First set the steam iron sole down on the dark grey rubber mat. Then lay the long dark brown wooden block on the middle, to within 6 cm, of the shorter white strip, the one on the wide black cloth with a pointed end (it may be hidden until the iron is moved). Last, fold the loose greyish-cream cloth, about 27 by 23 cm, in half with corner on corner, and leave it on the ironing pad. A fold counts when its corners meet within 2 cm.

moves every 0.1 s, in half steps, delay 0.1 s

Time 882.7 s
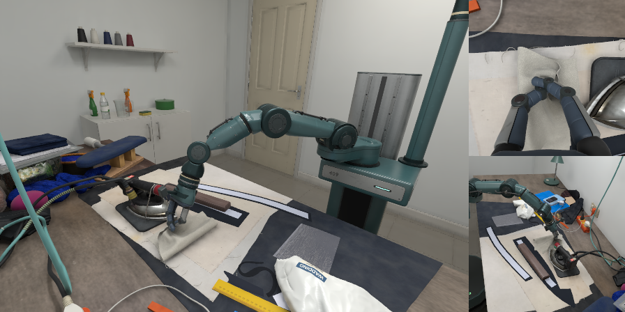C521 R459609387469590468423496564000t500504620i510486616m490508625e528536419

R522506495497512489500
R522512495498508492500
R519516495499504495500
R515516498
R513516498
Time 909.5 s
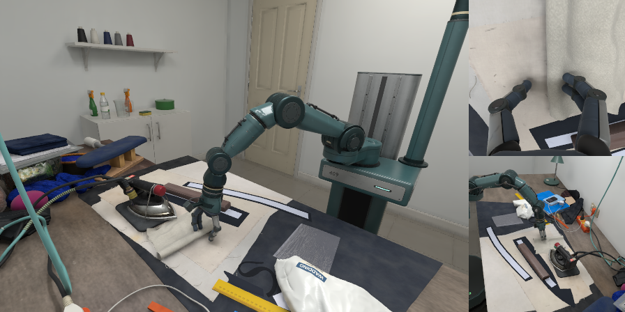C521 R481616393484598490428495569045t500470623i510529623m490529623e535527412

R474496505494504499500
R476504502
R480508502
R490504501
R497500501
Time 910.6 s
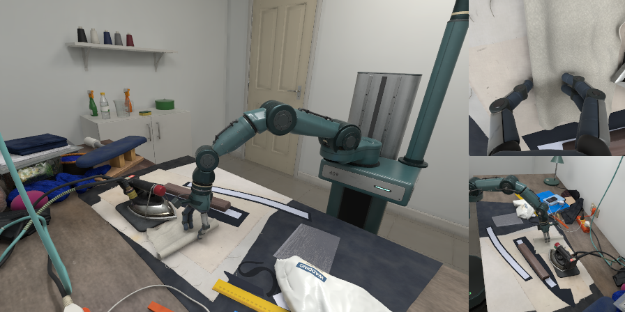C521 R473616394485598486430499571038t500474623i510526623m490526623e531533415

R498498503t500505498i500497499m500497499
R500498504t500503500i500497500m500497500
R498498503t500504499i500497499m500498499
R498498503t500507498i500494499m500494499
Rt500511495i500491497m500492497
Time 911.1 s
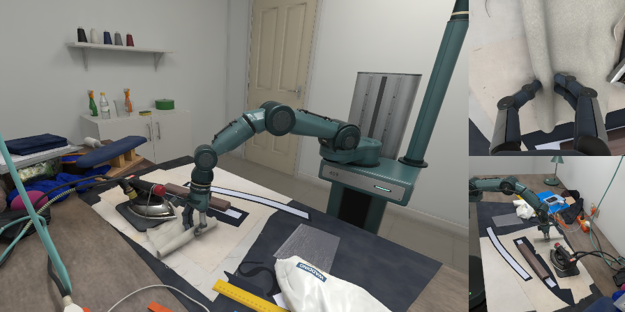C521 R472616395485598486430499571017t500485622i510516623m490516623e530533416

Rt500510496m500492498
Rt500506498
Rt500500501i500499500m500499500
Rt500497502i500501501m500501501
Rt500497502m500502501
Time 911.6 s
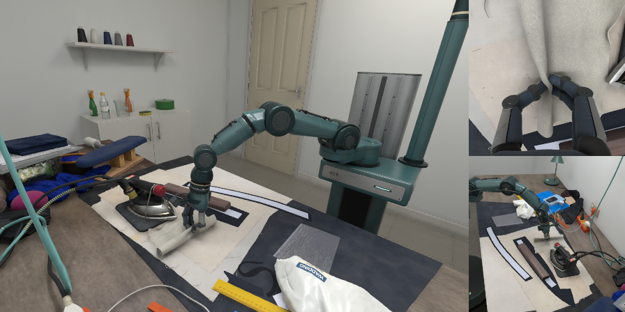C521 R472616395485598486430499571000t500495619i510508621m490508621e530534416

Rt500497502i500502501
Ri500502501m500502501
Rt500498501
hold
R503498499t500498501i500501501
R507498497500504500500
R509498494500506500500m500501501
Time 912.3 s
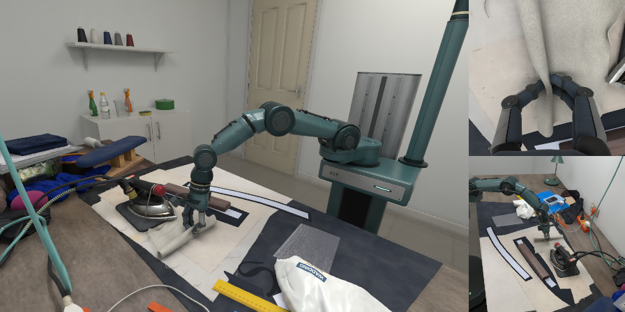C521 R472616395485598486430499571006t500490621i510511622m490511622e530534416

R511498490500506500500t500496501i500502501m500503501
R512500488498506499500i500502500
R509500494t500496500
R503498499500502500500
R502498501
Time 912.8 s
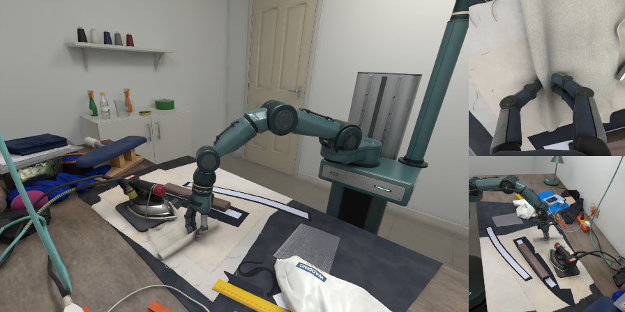C521 R474616392485598486433500575012t500486622i510513623m490513623e532532414

hold
R501498503t500504500i500496500m500495500
R498498503
R496498507t500505500i500495500m500495500
R496498507t500505500i500495500m500494500
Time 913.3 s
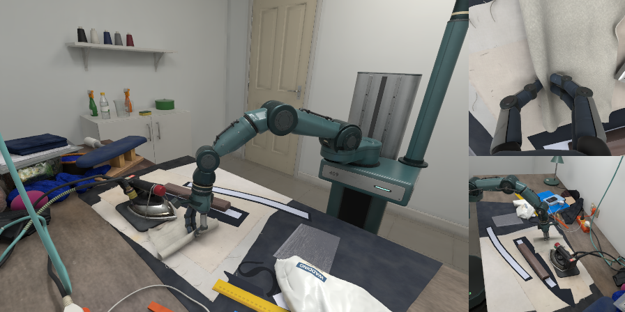C521 R474616393484598487434500575008t500488622i510511623m490510623e531533414

R496500507t500505500i500495500m500494500
Rt500505500i500495500m500494500
R501498503t500505500i500495500m500494499
Rt500505500i500495500m500493499
Rt500506499i500494499
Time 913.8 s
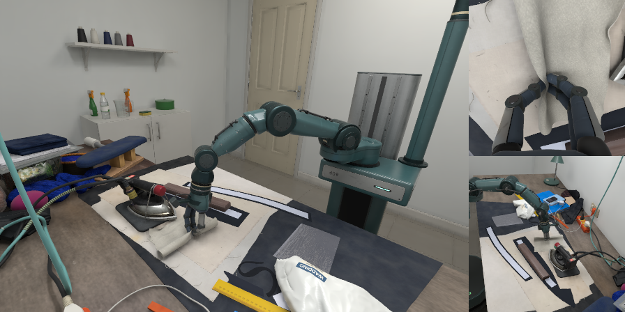C521 R473616394485598487434500575000t500493623i510506624m490505624e531533415

Rt500503499m500496499
Rt500509496i500493497m500493497
Rt500514493i500489495m500488494
Rt500518491i500487494m500486493
Rt500517491
hold
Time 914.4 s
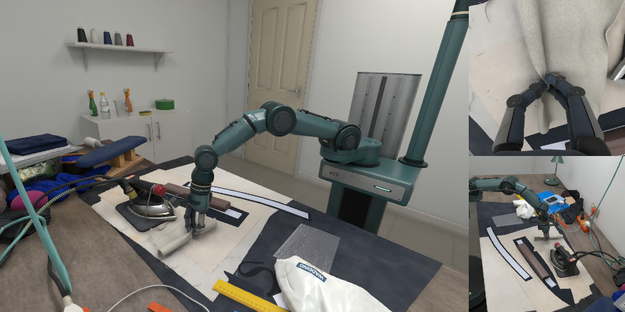C521 R473616394485598487434500575000t500494623i510504624m490504624e531533415

hold
Ri500487494
R503498499
R503498495500498500500
R504498490500496500500
R504498490500496500500
R502498492500496500500
hold
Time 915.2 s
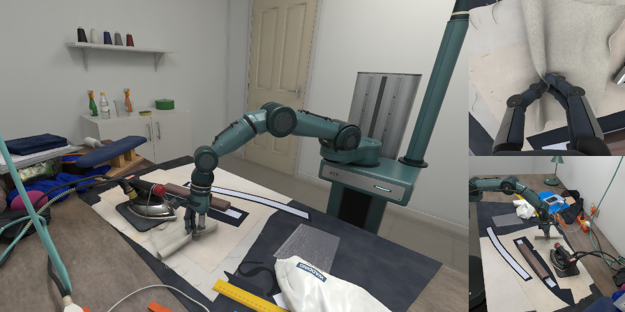C521 R473616392485598486432500573000t500494623i510504624m490504624e531534414

hold
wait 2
R505500499i500488494
R508500495t500507495i500496496m500495496
R509498494t500491499i500511499m500511499
R510498495t500479499i500521499m500521499
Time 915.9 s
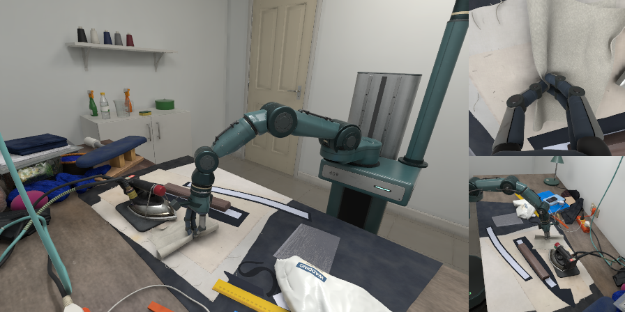C521 R474616391485598486431500573000t500494623i510504624m490504624e531534413

R510498495t500477500i500523500m500524499
R509498494i500517500m500518500
Rt500493500i500508500m500509500
Rm500503500
hold
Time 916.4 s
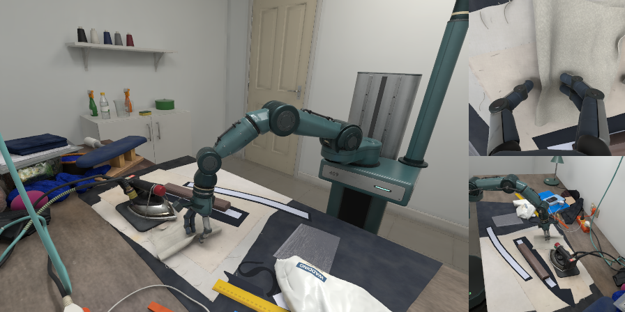C521 R475616389485598486431500573040t500472622i510526623m490526623e532532412

hold
R503484502
R504466500499500502500
R503448499498500503500
R503434499496502507500
R500428504491504518500
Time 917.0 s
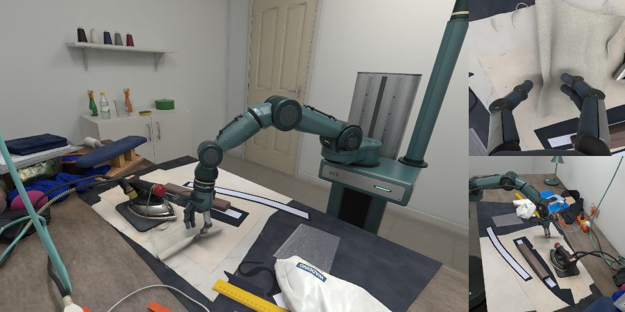C521 R476609389484598485431499573040t500472622i510526623m490527623e534528413

R496426507487504529500
R493432507485506533500
R492442509485506533500
R492452509487506529500
R493460507489504526500
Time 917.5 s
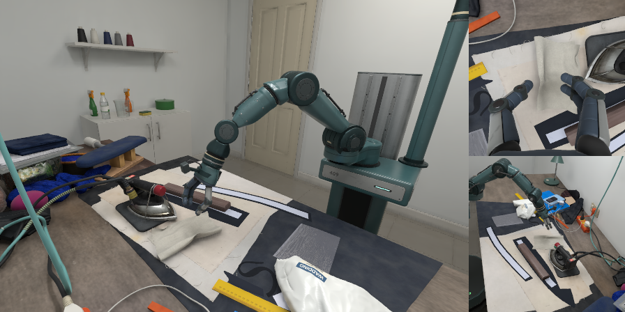C521 R473591390459588475436492576040t500472622i510526623m490527623e544511416

R494472506493504519500
R497482505495502511500
R500490504497500505500
hold
R502498501
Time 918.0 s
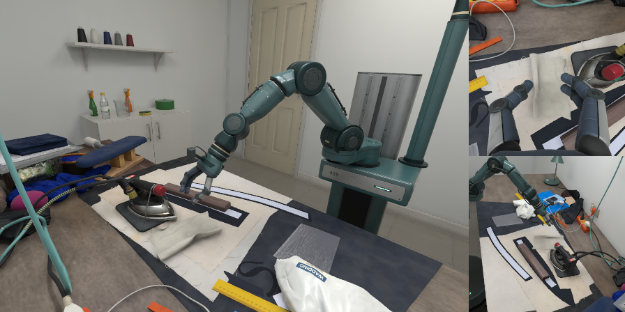C521 R472584391446579471440487579040t500472622i510526623m490527623e548506419

hold
R500500500t500504500i500496500m500496500
R489510503501496503500t500512500i500488500m500488500
R474520505504492505500
R455534508506486509500t500508498i500494499m500494499
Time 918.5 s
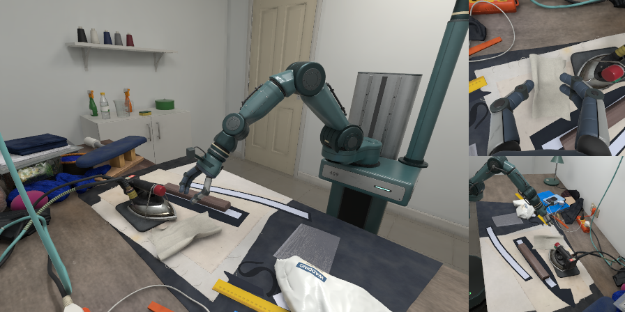C521 R471585391445578471439487578033t500476622i510523623m490524623e547506419

R442546511508480510500t500502500i500498500m500498500
R431552514510476511500t500506498i500495499m500495499
R425554511511474513500t500516494i500487496m500487496
R428554510511476513500t500502500i500498500m500498500
R434554509509480512500t500508497i500493498m500493498
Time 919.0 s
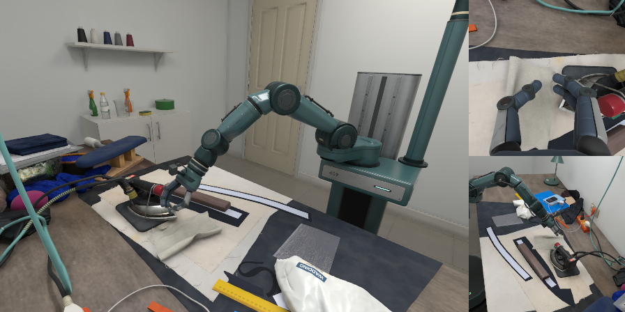C521 R454598393444576467427475564011t500488620i510513622m490513622e533522423

R454548507505486510500t500491504i500506502m500505502
R475542503501492505500
R487534499501496503500
R495528497
R498526499t500499500
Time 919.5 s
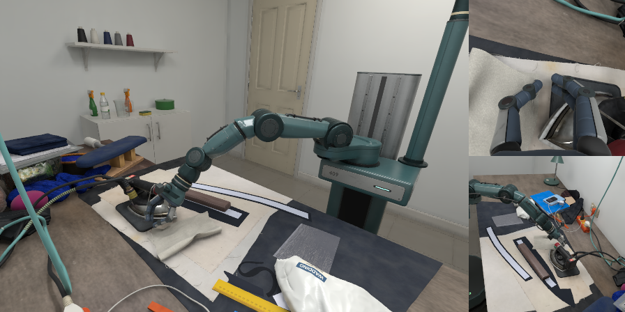C521 R442611395444574464422467553014t500485622i510514623m490513623e525542425

R500522500
R500512500
hold
hold
hold
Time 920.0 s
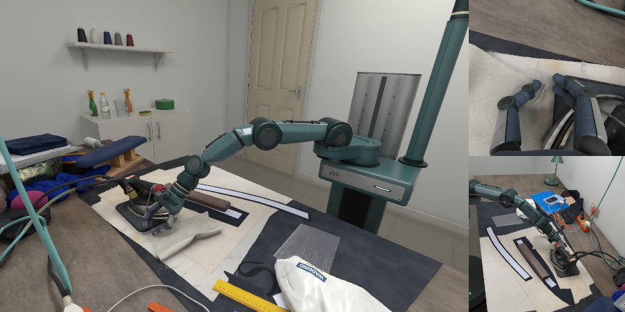C521 R442616394443574464422467553016t500484622i510515623m490514623e524547425

hold
hold
R504498500
hold
R503496499
R503496499
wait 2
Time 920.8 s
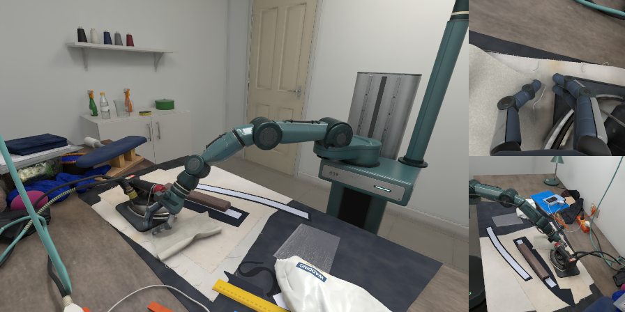C521 R442616394443574464422467553016t500484622i510515623m490514623e524547425

R505500499t500504500i500496500m500496500
R508502498
R511502497t500504500
R511502497t500505500i500496500m500496500
Ri500496500m500496500
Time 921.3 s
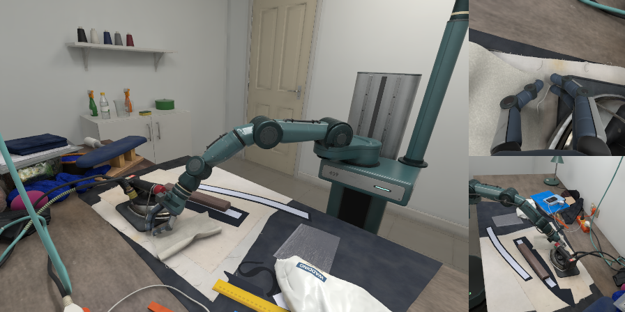C521 R443616393443574464422467553008t500488622i510511623m490511623e525546425

R504500500t500504500i500496500m500496500
Rt500505500i500496500m500496500
Ri500496500m500496500
Rt500504500i500496500m500496500
Rt500505500i500495500m500495500
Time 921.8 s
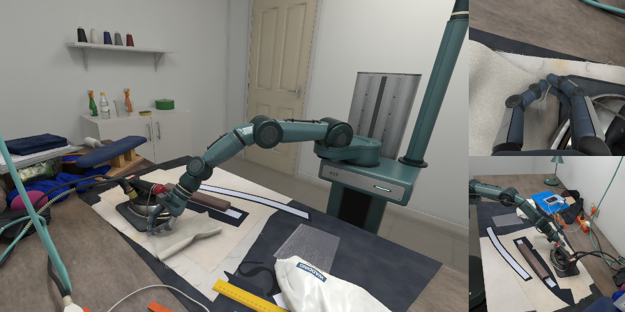C521 R443617393443574464422467553000t500494622i510507623m490506623e525546424

Rt500505500i500495500m500495500
Rt500506499i500495500m500493499
Rt500504498i500498499m500496498
Rt500508496i500495498m500492497
Rt500512494i500492496m500489495
Rt500514493i500491496m500487494
hold
R500498496
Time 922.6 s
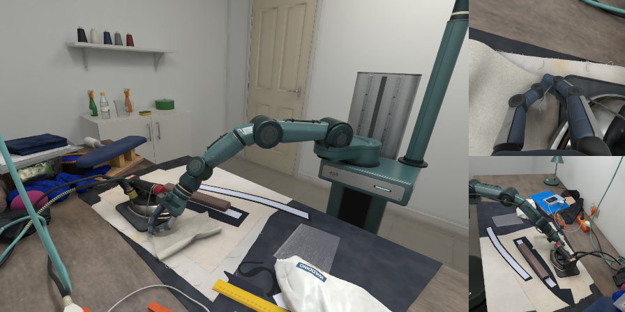C521 R443617393443574464422467553000t500497623i510501623m490505625e525546424

R499496490
R501496487
R500496484
R499496486
R500496488
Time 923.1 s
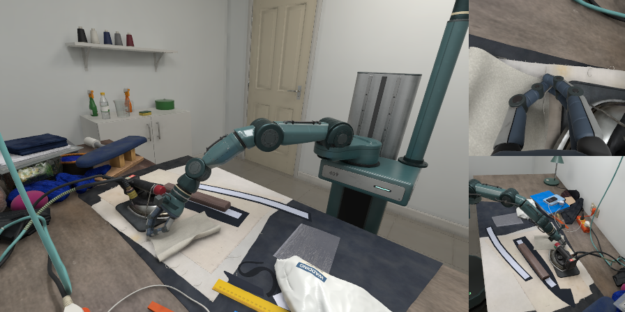C521 R443616390443574464422467553000t500497623i510501623m490505625e525548423

hold
R503498499
hold
hold
hold
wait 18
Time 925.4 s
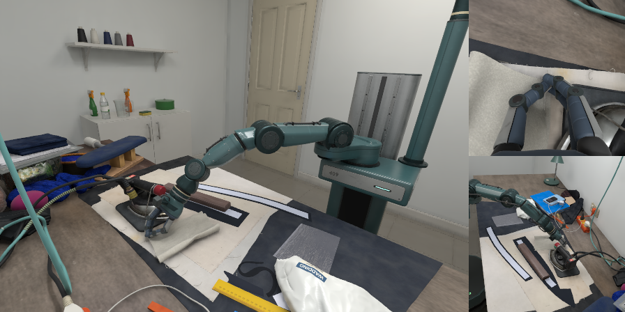C521 R442616389443574464422467553000t500497623i510501623m490505625e525549422

hold
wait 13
R497496505t500510495i500495497m500490495
R492494509t500500498i500503499m500499497
R491494511t500489499i500512500m500508498
R491492511t500485500i500515500m500511499
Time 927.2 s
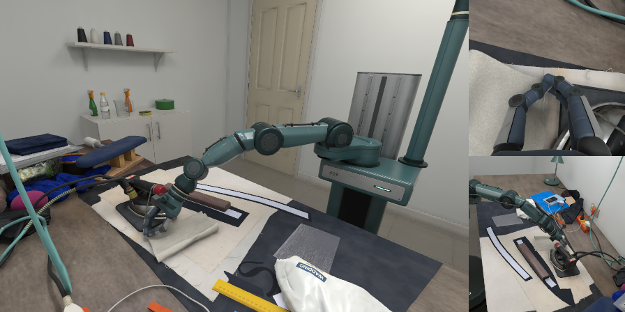C521 R441616390443574464422467553000t500497622i510503623m490506624e525551423

R494496510503502502500t500484500m500513500
R496500510507504507500t500491500m500508500
R499502509509504508500t500497500m500503500
R499502509507504507500
R500500507505502503500
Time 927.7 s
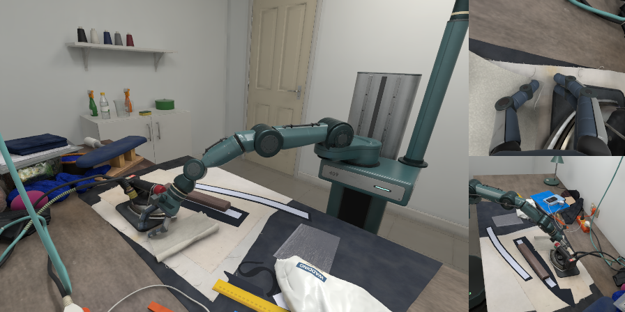C521 R439616392440573469425461553021t500482622i510517623m490517623e525552423

R502498504
hold
hold
hold
R501502503
R501504503
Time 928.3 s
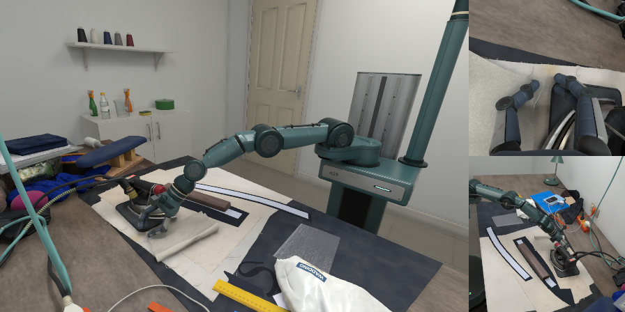C521 R438616393439574471425459553020t500482622i510517623m490517623e525552422

R501506503
R502506504
hold
hold
Rt500498501
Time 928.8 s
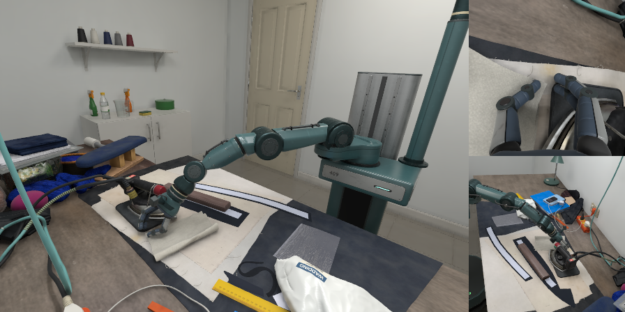C521 R438617393439573470426460553018t500484621i510517623m490517623e525555422

hold
Rt500497501
hold
Rt500496502
R502494501
R503484502t500496502
R511470502
R524450503499504497500t500500499
R542444500497508489500t500502499
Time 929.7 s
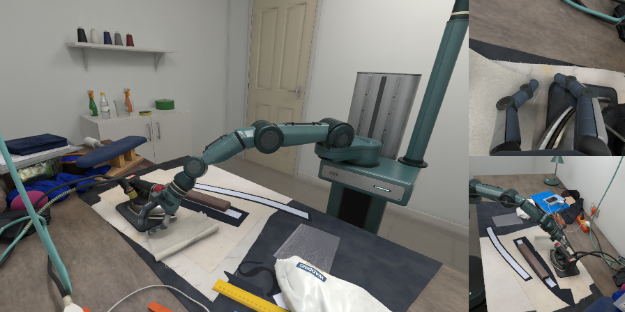C521 R439612393439574471426460553022t500480623i510517623m490517623e525549422

R567458498496512476500
R585476495494516468500
R592486495493518465500
R589490496493518465500
R579492497494516471500
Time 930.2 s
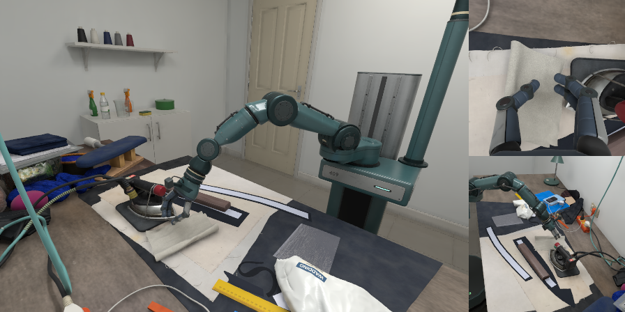C521 R459604392455585474426481565020t500482622i510517623m490517623e532527419

R565494497496514476500
R548496499497510482500
R532498498498506487500
hold
R503498502499500497500
